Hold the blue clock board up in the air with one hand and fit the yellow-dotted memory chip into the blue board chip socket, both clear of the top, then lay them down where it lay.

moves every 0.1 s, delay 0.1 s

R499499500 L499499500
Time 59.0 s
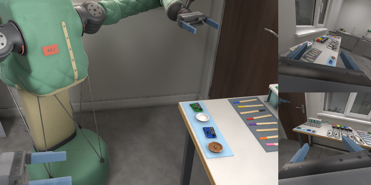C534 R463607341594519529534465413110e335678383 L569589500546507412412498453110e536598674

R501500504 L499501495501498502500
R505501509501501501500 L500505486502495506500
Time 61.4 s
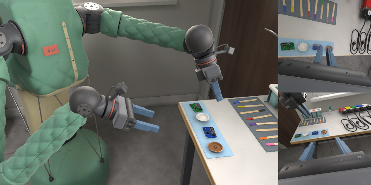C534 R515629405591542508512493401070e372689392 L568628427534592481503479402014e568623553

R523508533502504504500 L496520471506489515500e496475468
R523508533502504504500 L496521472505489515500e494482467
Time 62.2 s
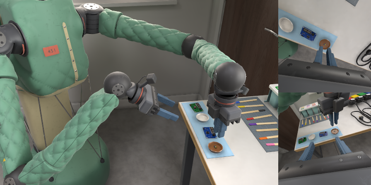C534 R532636427587550502502500400070e395692402 L566651410501600500534500406014e562622533

R504500508 L499515500
L499505501500500500500
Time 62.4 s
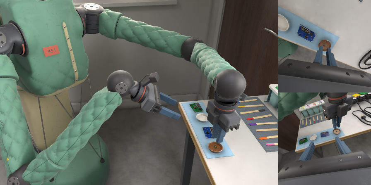C534 R534636429587550502502500400070e397692403 L566655409500600500534500406014e562625534

hold
hold
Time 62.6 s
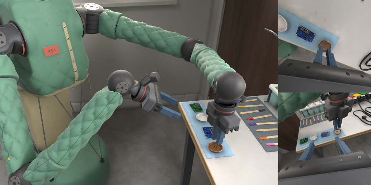C534 R533636429587550502502500400070e397692403 L566655410500600500534500406014e562625534

L499499500
hold
hold
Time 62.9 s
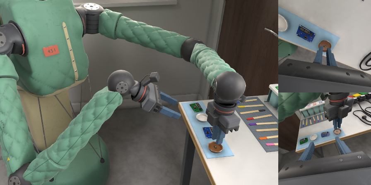C534 R533636428587550502502500400070e397692403 L566655410500600500534500406014e562625533

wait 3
L498497501
R498497500 L498496501
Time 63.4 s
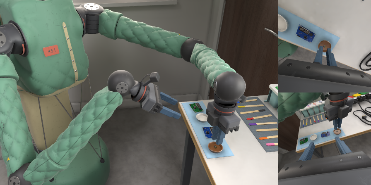C534 R533636428587550502502500400070e397692403 L566655410500600500534500406014e562625534

hold
L498498500
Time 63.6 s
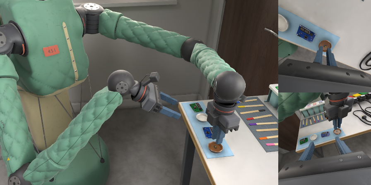C534 R533636428587550502502500400070e397692403 L566654410500600500534500406014e562625534

hold
hold
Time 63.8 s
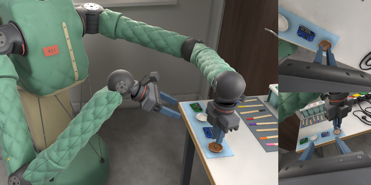C534 R533636428587550502502500400070e397692403 L565654410500600500534500406014e562625533

L499504500500501500500
L499510499500502500500
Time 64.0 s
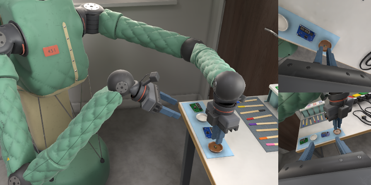C534 R533636428587550502502500400070e397692403 L565655410500600500534500406014e562625534

L499514499500503500500
L499512500
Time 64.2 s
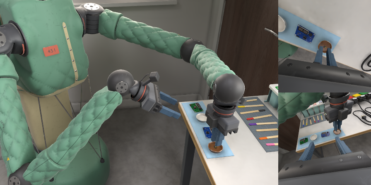C534 R533636428587550502502500400070e397692403 L565659409500600500531500405014e562627533

L499509500
L499505500
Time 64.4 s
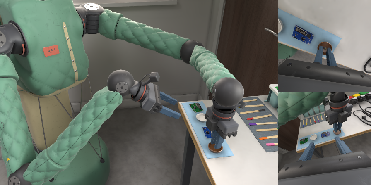C534 R533636428587550502502500400070e397692403 L565661409500600500531500405014e562628534

L499502500
hold
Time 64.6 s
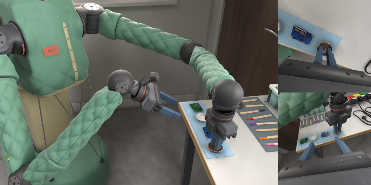C534 R533636428587550502502500400070e397692403 L565662409500600500531500405014e561628534

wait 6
L499499501
hold
hold
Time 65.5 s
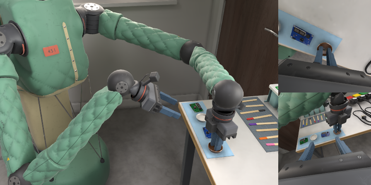C534 R533636428587550502502500400070e397692403 L565662409500600500531500405014e562628534

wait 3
L499498500500500500486
hold
hold
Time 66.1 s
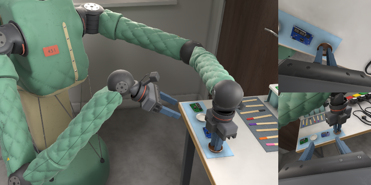C534 R533636428587550502502500400070e397692403 L566662409500600500531500405009e562628534

hold
R503500501 L499495500
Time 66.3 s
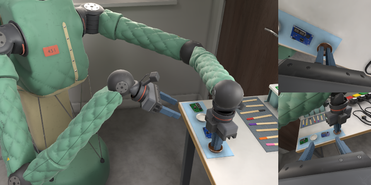C534 R533636428587550502502500400070e397692403 L566662409500600500531500405009e562628534

R511503501 L499488500
R520508501 L499478500499502499500
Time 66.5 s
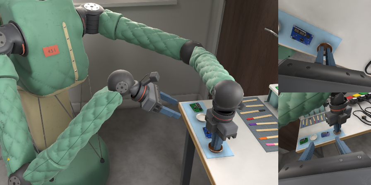C534 R534636429587550502502500400070e398692403 L566661409500600500531500405009e562628534

R526513501e513504512 L499470501499504499500e500485493
R530519501e514505515 L499461502500507500500e501477493
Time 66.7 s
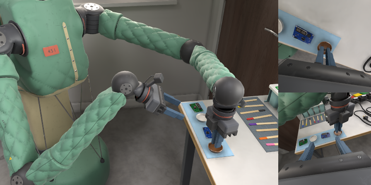C534 R539638429587550502502500400070e401693405 L566656409500600499530499404009e562625534

R532524501e514506515 L498453503500510500500e503463494
R531526501e512506514 L499451510500512500500e506461502
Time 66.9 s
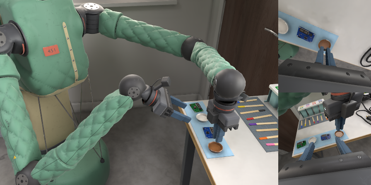C534 R546643429587550502502500400070e403694408 L566648410500600500524500403009e563617534

R526523502 L500456522500512500500e509459516
R520519501 L501467532500511500500e510471526
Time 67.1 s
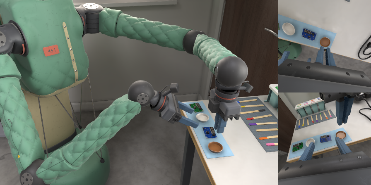C534 R553649429587550502502500400070e406695411 L566639412501600500516499401009e565608538

R514514501 L501481535500509500500
R508509500 L500493531501507501500
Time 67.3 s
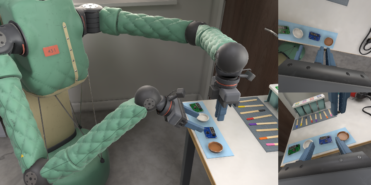C534 R557653429587550502502500400070e407696412 L566632421501600499507499400009e568605545

R503504500 L500498524501505501500
L499499515
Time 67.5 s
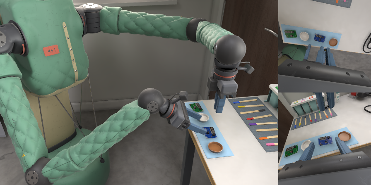C534 R558655429587550502502500400070e407696412 L567632425500600500504500400009e569605549

hold
hold
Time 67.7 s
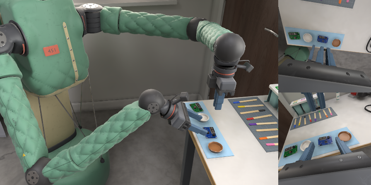C534 R558655429587550502502500400070e407696412 L567632428500600500502500400009e569606551

hold
R499499500
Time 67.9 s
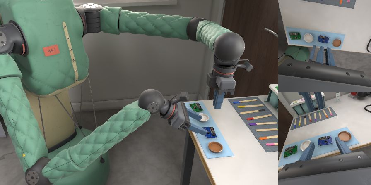C534 R558655429587550502502500400070e407696412 L567632428500600500502500400009e569606551

L499498501
hold
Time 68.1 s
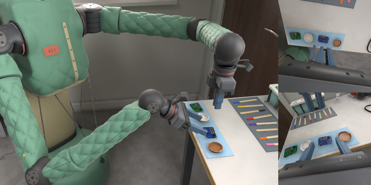C534 R558655429587550502502500400070e407696413 L567632428500600500502500400009e569606551

R502501501
R508507502
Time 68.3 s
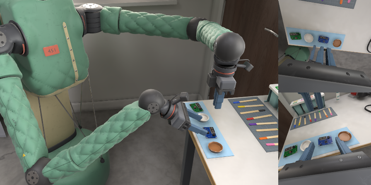C534 R559655429587550502502500400070e407696413 L567632428500600500502500400009e569606551

R513512502
R513513502500499500500
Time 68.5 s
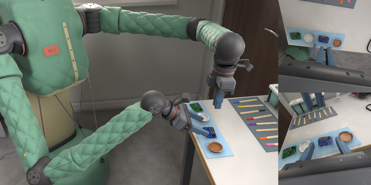C534 R561658429587550502502500400070e408696414 L567632428500600500502500400009e569606551

R510512501
R506509501500500500500
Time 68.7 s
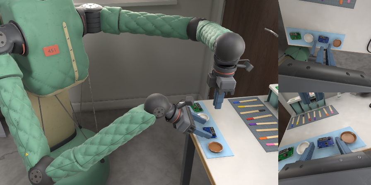C534 R564661430587550503503500400070e409697415 L567632428500600500502500400009e569606551

R502505500 L498498500
R500501500
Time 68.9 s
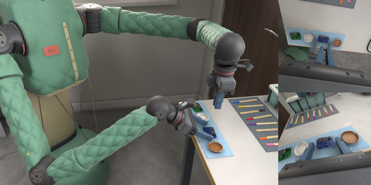C534 R565662430587550502503500400070e409697415 L567632428500600500502500400009e569606551

hold
hold
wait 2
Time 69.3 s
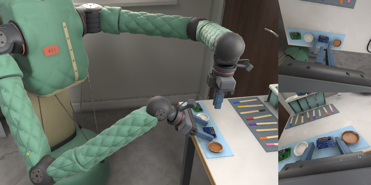C534 R565662430587550503503500400070e409697415 L567632428500600500502500400009e569606551

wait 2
R499500500500500500460
R499500500500500500460
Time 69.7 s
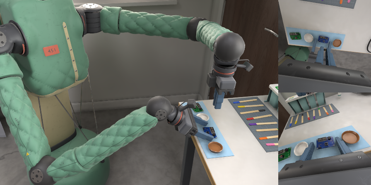C534 R565662430587550503503500400061e409697415 L567632428500600500502500400009e569606551

R499500500500500500460
R499500500500500500490
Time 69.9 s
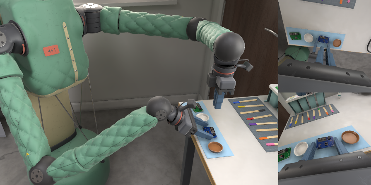C534 R565662430587550503503500400059e409697415 L567632428500600500502500400009e569606551

R499496500500500501490
R499490500500500501490
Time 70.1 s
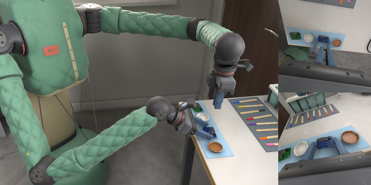C534 R565662430587550503503500400059e409697415 L567632428500600500502500400009e569606551

R498480500
R496472501
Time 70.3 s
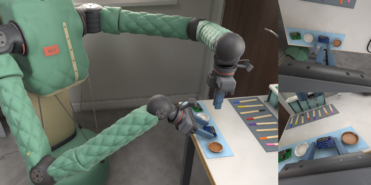C534 R565659430586551502503500400059e410696414 L567632428500600500502500400009e569606551

R494467501 L496499500
R492469500 L492502501
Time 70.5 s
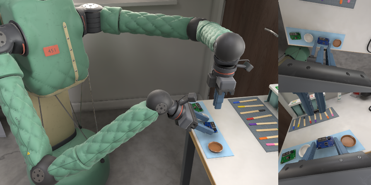C534 R564653430586551503503500400059e412693413 L566632428500600500502500400009e569606551

R492471499 L488506501
R492477499 L485509501
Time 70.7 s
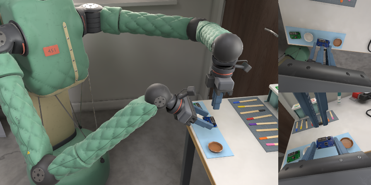C534 R562647430586550502503500400059e413691411 L564634428500600500502500400009e569607551

R494484500 L484512501
L487513501
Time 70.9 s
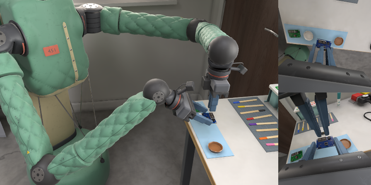C534 R561644429586551502503500400059e414689410 L561636428500600500502500400009e569608552

R498497501 L492513501
L496510500
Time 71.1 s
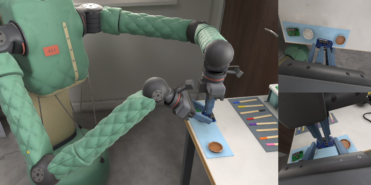C534 R561644430586551503503500400059e414689410 L560639429500600500502500400009e569610552

L497507500
hold
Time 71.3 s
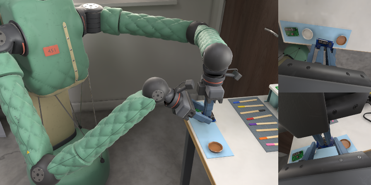C534 R561644430586551503503500400059e414689410 L559642429500600500502500400009e569611552

hold
hold
